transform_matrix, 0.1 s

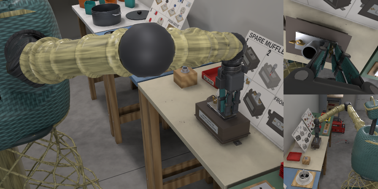R 668 -422 113, 0 0 -100, 0 -100 0, 17. Base. Camera 44 -1319 812, 28 82 -50, 93 -37 -7
matrix: 1.000 -0.003 0.000 0.668 -0.003 -1.000 0.000 -0.422 0.000 0.000 -1.000 0.113; gripper: 0.017
base: 0.000 0.000 0.000

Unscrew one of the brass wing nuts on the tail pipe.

matrix: 1.000 -0.029 0.000 0.668 -0.029 -1.000 0.001 -0.423 0.000 -0.001 -1.000 0.115
